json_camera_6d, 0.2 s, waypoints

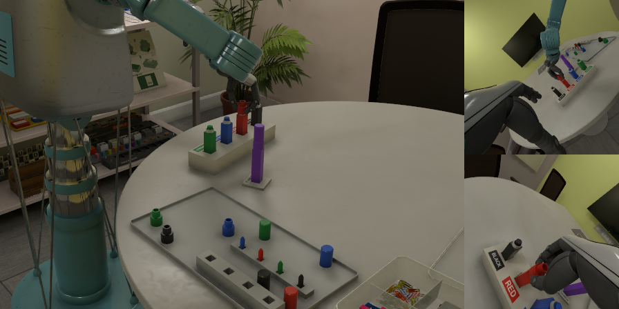R 29 -134 1651, -2 89 45, 96 13 -23, 20, tips 15 29 124, 21 64 125, 4 63 125. L -108 -354 1839, 17 94 28, -71 -8 70, 96, tips 15 12 123, 21 -106 124, 4 -106 125. Base. Camera 747, 2 -89 -45
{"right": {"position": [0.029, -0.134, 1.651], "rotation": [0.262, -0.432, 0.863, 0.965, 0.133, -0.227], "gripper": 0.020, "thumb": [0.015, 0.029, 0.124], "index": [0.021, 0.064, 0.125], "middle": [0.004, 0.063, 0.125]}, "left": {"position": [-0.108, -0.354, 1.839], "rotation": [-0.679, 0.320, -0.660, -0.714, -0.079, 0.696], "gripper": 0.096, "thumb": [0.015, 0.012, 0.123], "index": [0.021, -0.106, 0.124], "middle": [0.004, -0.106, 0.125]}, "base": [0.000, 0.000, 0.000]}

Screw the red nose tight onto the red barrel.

{"right": {"position": [0.029, -0.134, 1.651], "rotation": [0.254, -0.433, 0.865, 0.967, 0.130, -0.219], "gripper": 0.005, "thumb": [0.016, 0.041, 0.120], "index": [0.021, 0.057, 0.123], "middle": [0.004, 0.059, 0.124]}, "left": {"position": [-0.108, -0.354, 1.839], "rotation": [-0.679, 0.320, -0.661, -0.714, -0.078, 0.696], "gripper": 0.096, "thumb": [0.015, 0.012, 0.123], "index": [0.021, -0.106, 0.124], "middle": [0.004, -0.106, 0.125]}, "base": [0.000, 0.000, 0.000]}
